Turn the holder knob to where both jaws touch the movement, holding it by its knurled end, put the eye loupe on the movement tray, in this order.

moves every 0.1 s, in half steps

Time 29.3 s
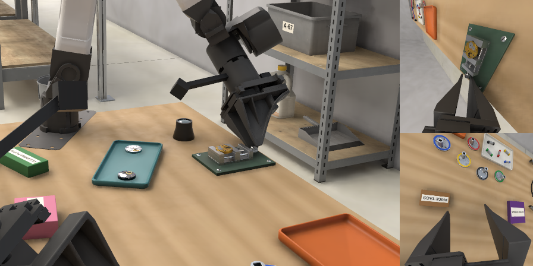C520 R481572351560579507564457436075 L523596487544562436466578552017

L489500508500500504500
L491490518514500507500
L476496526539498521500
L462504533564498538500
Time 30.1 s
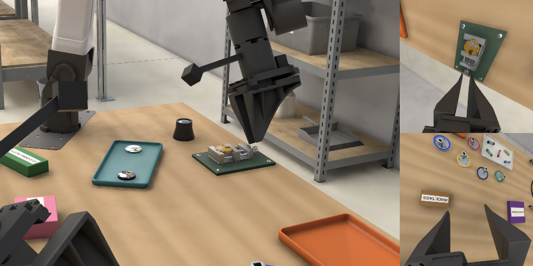C520 R481572351560579507564457436075 L522594488525592471453538580017

L459510538600496559500
L460504536594496554500
L465496532586498548500
L473490525578498544504
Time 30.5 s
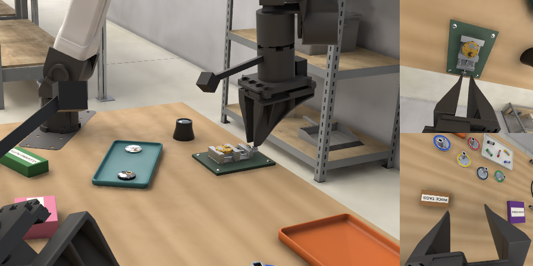C520 R481572351560579507564457436075 L521594489504600509451495587017

L477488520572498539500
L481490515567500537500
L487496514557500530500
L494504508545500522500
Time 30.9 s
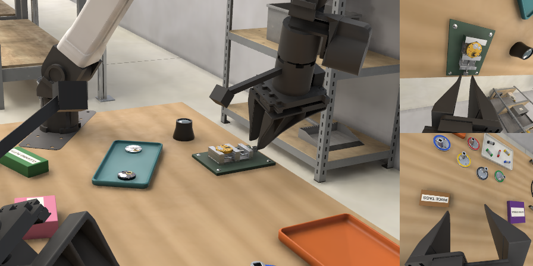C520 R481572351560579507564457436075 L522593488491594534455466582021

L494518508
L493526510520500510500
L493526510
hold
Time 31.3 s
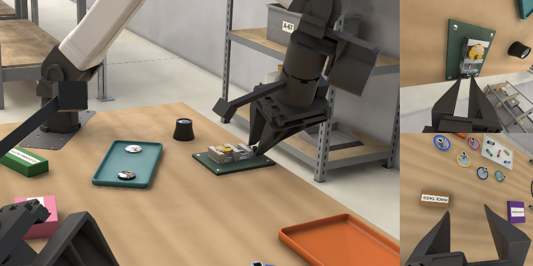C520 R481572351560579507564457436075 L522595488487590542457457579021

L497516505
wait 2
L496516503505500504497
L496516503505500504496
hold
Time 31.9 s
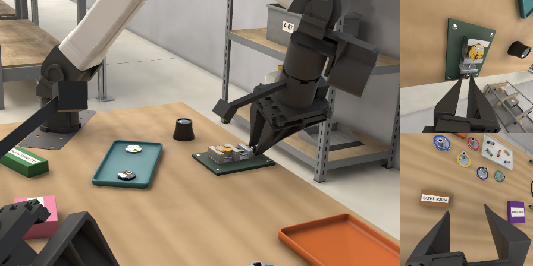C520 R481572351560579507564457436075 L522596489487590542457457579017

L496514503505500503497
hold
L496512503504500502497
hold
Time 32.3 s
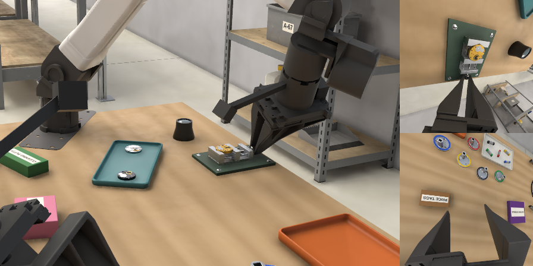C520 R481572351560579507564457436075 L522596489487590542457457579011

L496512503504500502497
hold
hold
L504508497495500497500
L514502489479502488500
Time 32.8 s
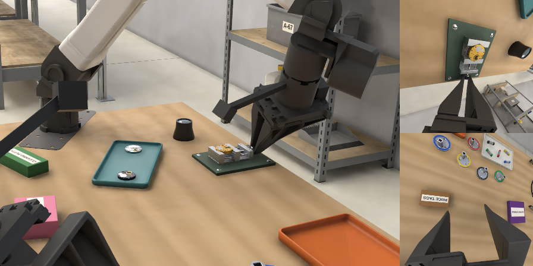C520 R481572351560579507564457436075 L522596489487590542457457579009

L522498482461502479500
L526498475446504469500
L530496470433504463500
L532494466428506461500
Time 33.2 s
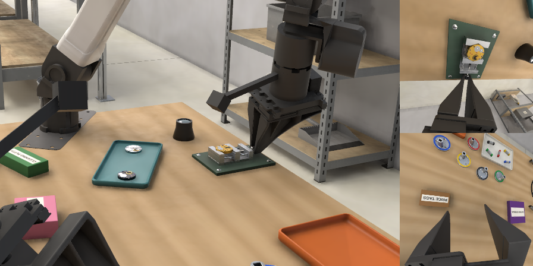C520 R481572351560579507564457436075 L522596489496597525453476585009

L534488466423506456500
L535484464417508451500
L535476464411510446500
L536468462403512440500
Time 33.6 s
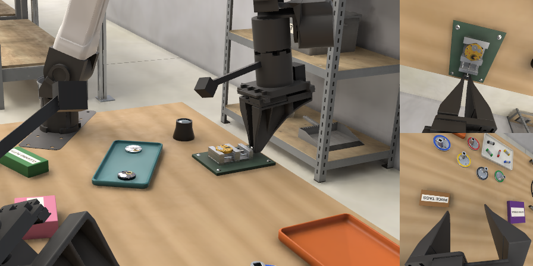C520 R481572351560579507564457436075 L522597488513599492451514586009

L535462464400512436500
L533456469396512434500
L526460475399510438500
L519470478406506446500
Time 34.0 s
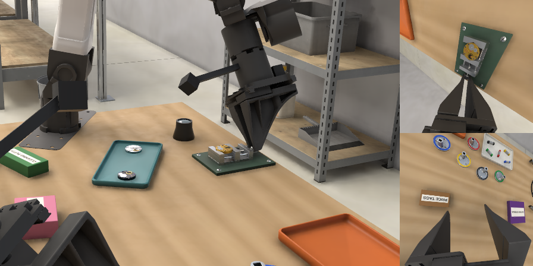C520 R481572351560579507564457436075 L523597487535581453458559570009

L509484486425502462500
L496502498450498480500
L489510504470498494508
L488512503481498502500
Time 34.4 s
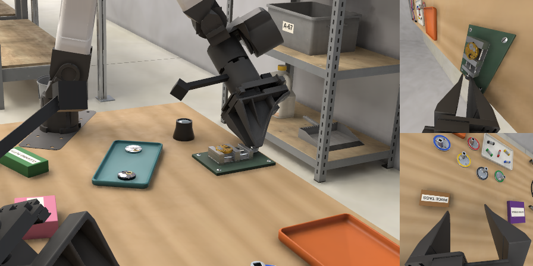C520 R481572351560579507564457436075 L523596487544562435467578552017

hold
L486518502
L488512507503498508500
L489500519513498506500
L480500528531498515500
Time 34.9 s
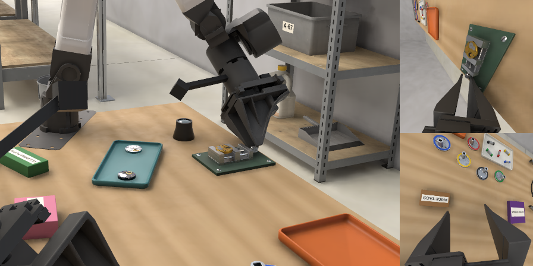C520 R481572351560579507564457436075 L523596487544561435467579551017

L465506536553498532500
L456512541579498549500
L453518542598498563500
L452516535607498567500
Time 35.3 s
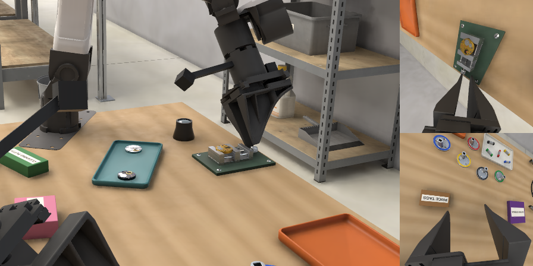C520 R481572351560579507564457436075 L522595490533584456456555571017

L458508533608498565500
L462506533604496561500
L464504534598496558500
L467498531590496552500
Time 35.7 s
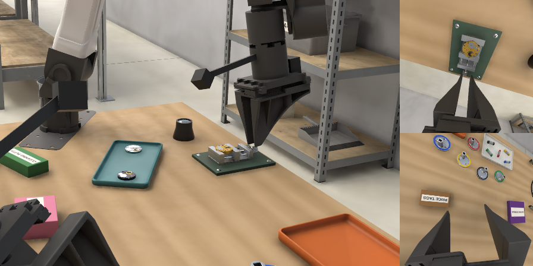C520 R481572351560579507564457436075 L522594489511599495451510587017

L472492526584498547500
L475488524576498541504
L479488521570498538500
L484490519562498532500
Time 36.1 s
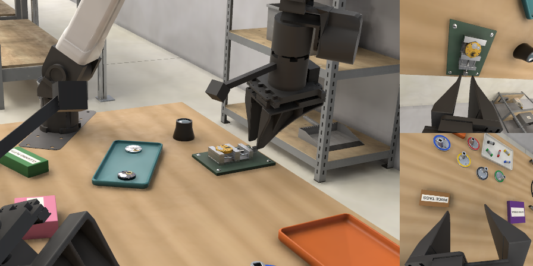C520 R481572351560579507564457436075 L522593488495596526453474585021

L494498513550500524500
L497510510538500518500
L496522509
L493528510515500510500
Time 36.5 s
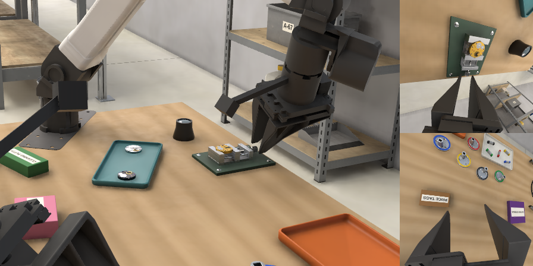C520 R481572351560579507564457436075 L523595488488590541457458580021

hold
hold
hold
L496514505505500503497
hold
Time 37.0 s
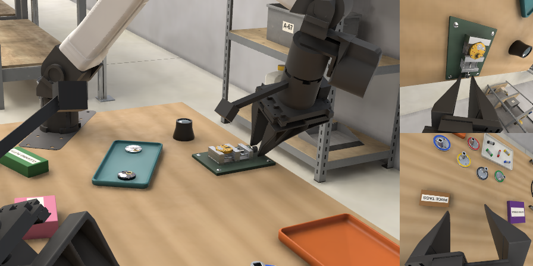C520 R481572351560579507564457436075 L522596489487590542457457579018

L496514505505500503497
hold
L496514505505500503497
hold
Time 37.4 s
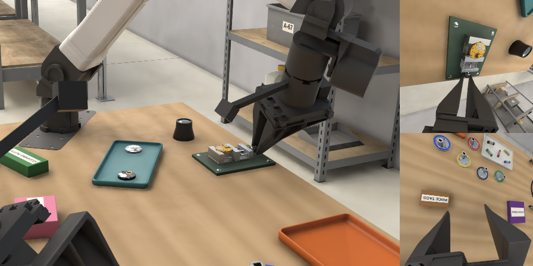C520 R481572351560579507564457436075 L522596489487590542457457579012

L496514505505500503497
hold
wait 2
L501512498495500497500
L510508489478502490500
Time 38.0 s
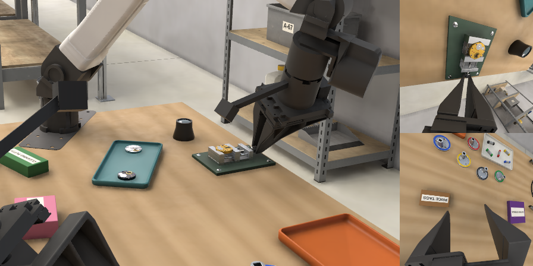C520 R481572351560579507564457436075 L522596489487590542457457579010

L516506481461502479500
L519504474445504471500
L523502471434504466500
L526498468427504463500
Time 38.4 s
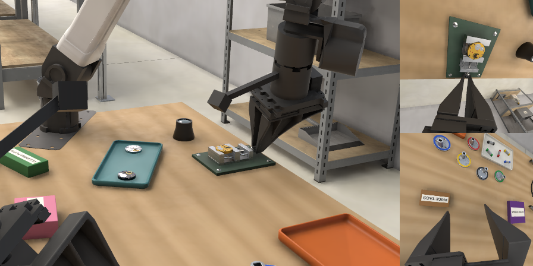C520 R481572351560579507564457436075 L522596489497597524453477585010

L529494467422506458500
L530488466417508456500
L531480464412510449500
L532470462405512443500
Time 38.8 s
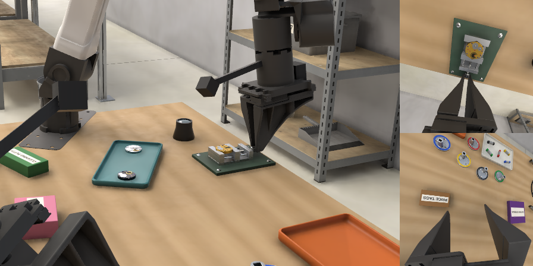C520 R481572351560579507564457436075 L523596488514599491451514586010

L531462464399514438500
L526456468396514434500
L522458473399512438500
L515466478406508446500
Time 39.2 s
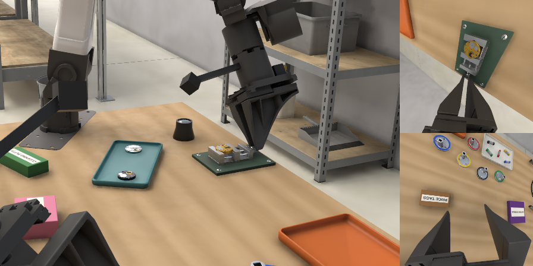C520 R481572351560579507564457436075 L523596487535581453458559569010

L502480486425504462500
L490498493447500481500
L483508498466498497507
hold
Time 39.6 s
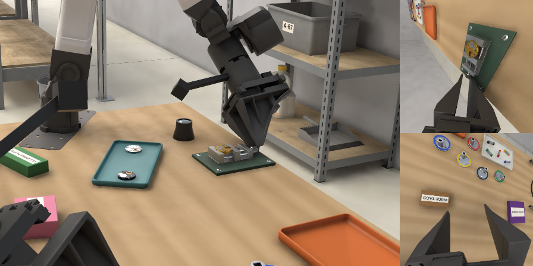C520 R481572351560579507564457436075 L523596487545563436467578553017

L482512500489498508500
hold
L486506502501500507500
L488494512508500506500
L481492522526500515500
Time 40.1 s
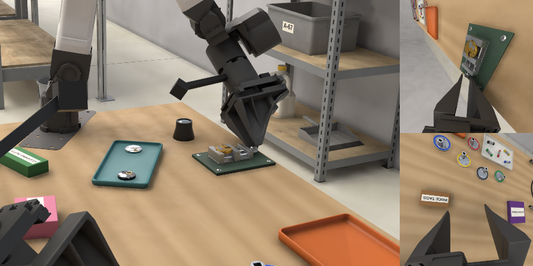C520 R481572351560579507564457436075 L523596488544562435466578552017

L467498531551498531500
L460504536577498548500
L458514537597498560500
L455518534606500566500
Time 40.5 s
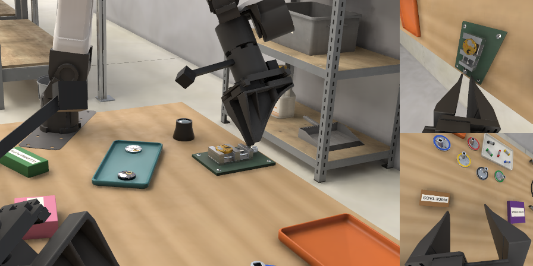C520 R481572351560579507564457436075 L522594489533584456456555571017

L458516536607498565500
L462516537603496563500
L465510536598496558500
L469500532590496552500
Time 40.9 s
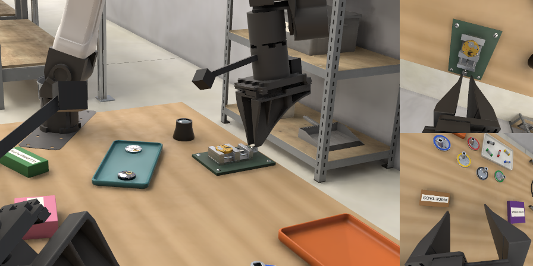C520 R481572351560579507564457436075 L522595489511599495451509587017

L474494527583498544500
L474492523576498541504
L476492522570498538500
L483496516561500534500
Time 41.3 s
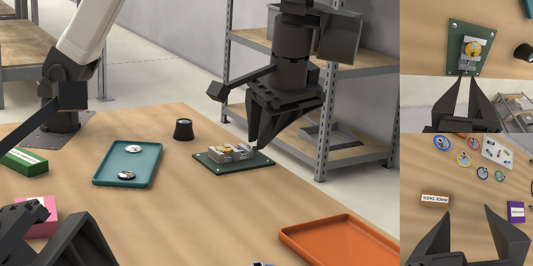C520 R481572351560579507564457436075 L522594489495596526453474585021

L490502511550500526500
L493512510538500518500
L489522510525500512500
L489526510
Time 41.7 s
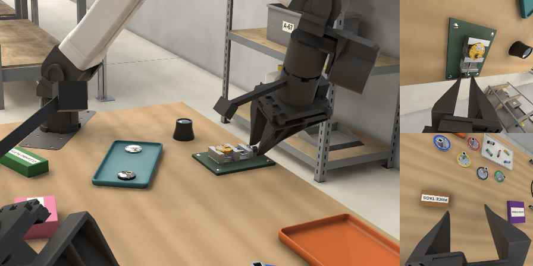C520 R481572351560579507564457436075 L522596489487591540457458580021

L491522509
hold
L494520508506500505500
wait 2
L495520506506500505497
hold
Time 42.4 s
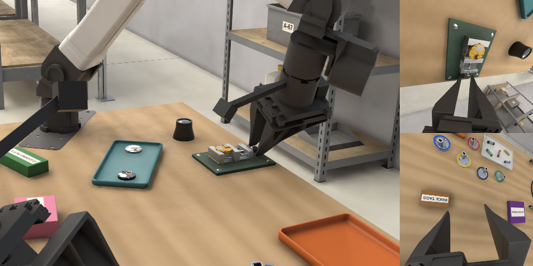C520 R481572351560579507564457436075 L522596489487590541457458580018

L495520506506500505497
hold
L495518506507500503497
hold
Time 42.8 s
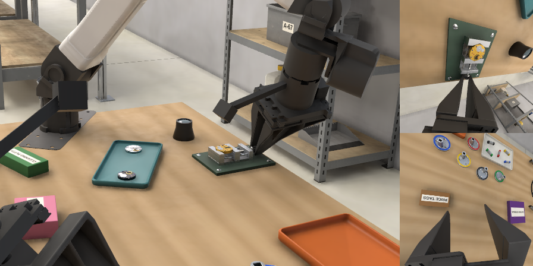C520 R481572351560579507564457436075 L522596489487590541457457579012

L495516506507500503497
hold
L496516505504500502500
L505508494489500495500
L515500483471502486500
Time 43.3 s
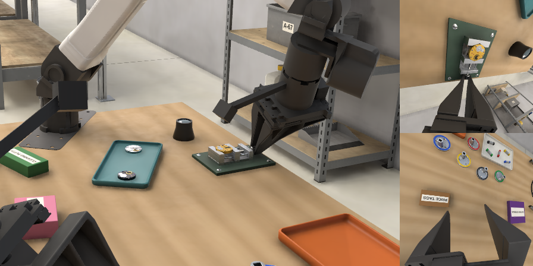C520 R481572351560579507564457436075 L522596489487590541457458580009

L520500476454504476500
L525498470439504466500
L529496467430504462500
L532492466424506459500
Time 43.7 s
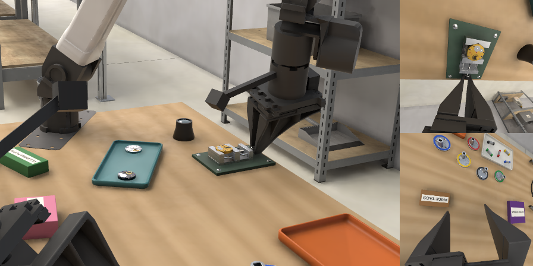C520 R481572351560579507564457436075 L522596489496597524453477585009

L534486466420508455500
L534480466413510449500
L535472464407510444500
L537464465401512439500
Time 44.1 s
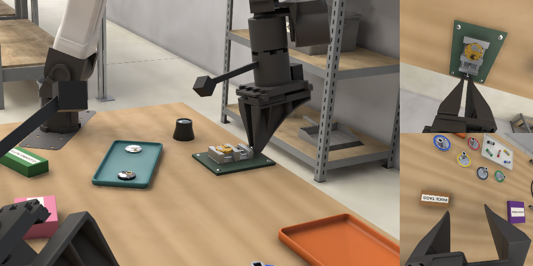C520 R481572351560579507564457436075 L522597488516598486452520585009

L533458469398512435500
L528454474399512434500
L523462480404508441500
L516472485416504453500
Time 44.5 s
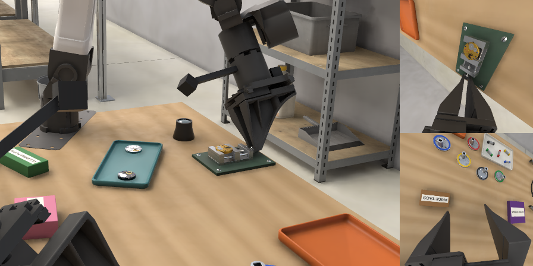C520 R481572351560579507564457436075 L523597487535581452458559569010

L500488496439500470500
L488504503460496487508
L485508504476496499500
L484510506
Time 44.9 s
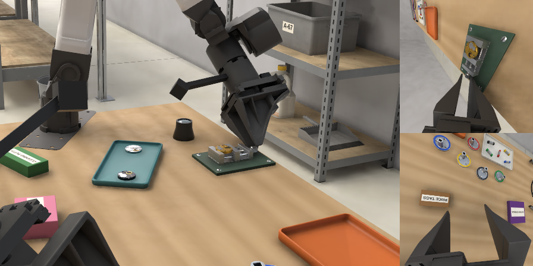C520 R481572351560579507564457436075 L523596487545562435466579552017

hold
L486514502
L489504510505500507500
L488496521516500508500
L475500528540498524500
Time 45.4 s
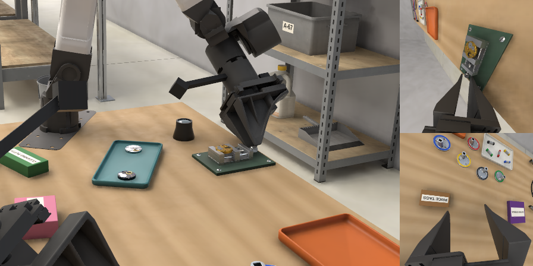C520 R481572351560579507564457436075 L522596488544563436465578552018

L463508535565498540500
L457514535588498556500
L455516534604500566500
L458512533607500567500
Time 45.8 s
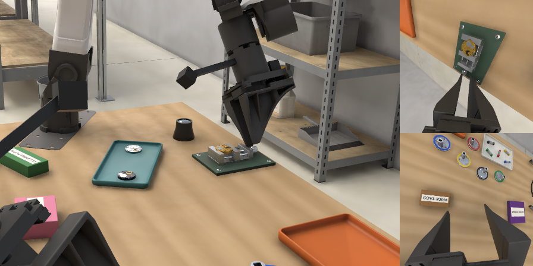C520 R481572351560579507564457436075 L522594489530587460455550574018

L461510535607498565500
L461508535600496559500
L461504535596496555500
L463496531587496549500
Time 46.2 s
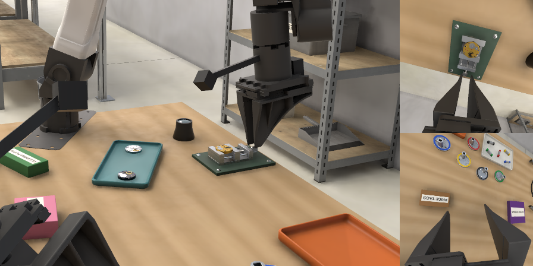C520 R481572351560579507564457436075 L521594488508600500451504587018

L472492526579498543503
L479490525572498539500
L483490521565498536500
L492496516555500529500
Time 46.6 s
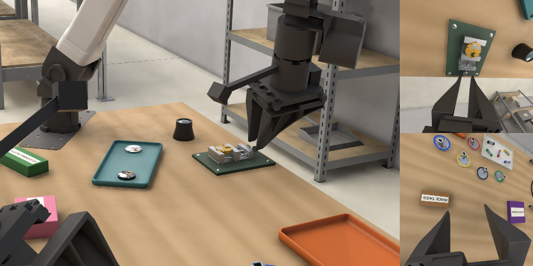C520 R481572351560579507564457436075 L522594488493595529454471584021

L495506511543500521500
L493518510531500515500
L491528509
L493528510
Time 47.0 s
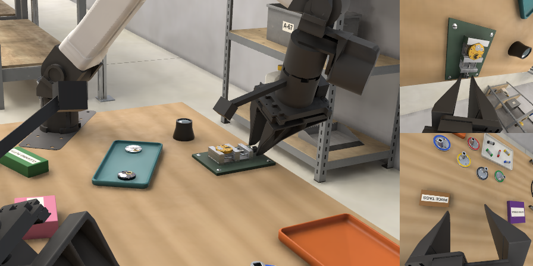C520 R481572351560579507564457436075 L522596489487590541457458580021

L497522505509500504500
L497520505
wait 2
L497520505507500503497
hold
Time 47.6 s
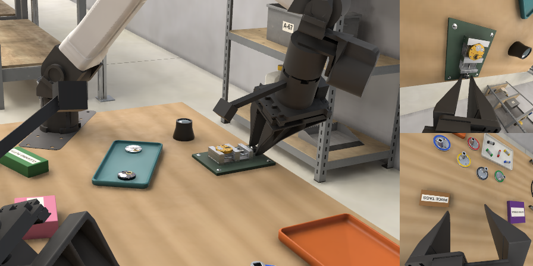C520 R481572351560579507564457436075 L522596489487590541457457579018

L497518505506500505497
hold
L497518505505500504497
hold
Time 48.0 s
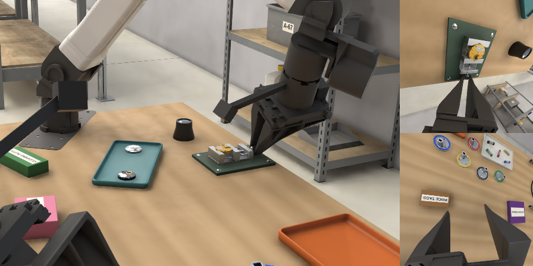C520 R481572351560579507564457436075 L522596489486590541457457579011

L498516504505500503497
hold
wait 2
L503510499496502498500
L511500490481502489496
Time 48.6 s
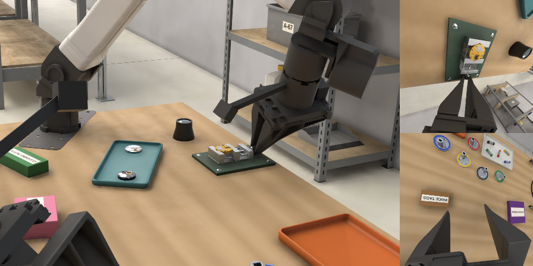C520 R481572351560579507564457436075 L522596489487590541456457579009

L520496481464504478500
L526494475446506469500
L528494469435506464509
L531490468429506459500
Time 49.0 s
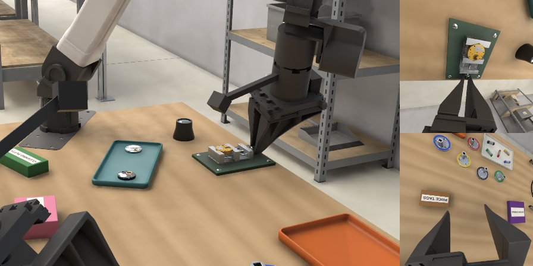C520 R481572351560579507564457436075 L522596489494596528453473584009

L534486467423508456500
L534480466417510451500
L534474466411510446500
L535466464404512441500
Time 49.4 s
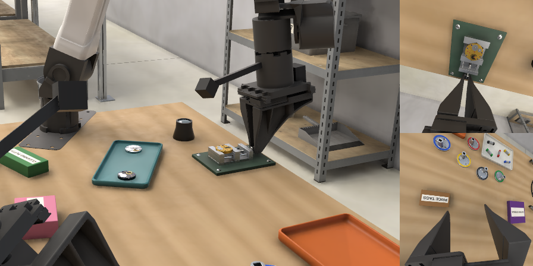C520 R481572351560579507564457436075 L522597488513599491451514586010

L534458466400512436500
L531454468397514433500
L526456475400510436500
L520464481406506446500
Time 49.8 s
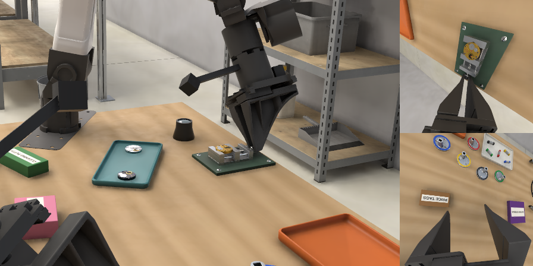C520 R481572351560579507564457436075 L523597487535581453458558570010

L510480489423502461500
L496498498448498479500
L489508504468498493510
L488508503482498500508
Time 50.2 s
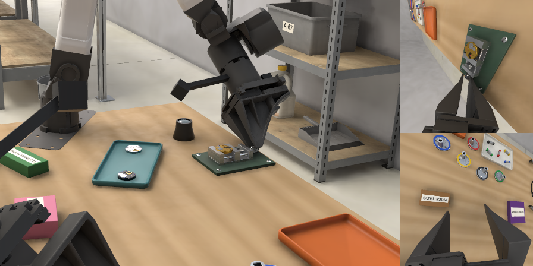C520 R481572351560579507564457436075 L523595487544562435467579552020

L487512505
hold
L488508506501498507500
L491496514511500505500
L484494523529498514500
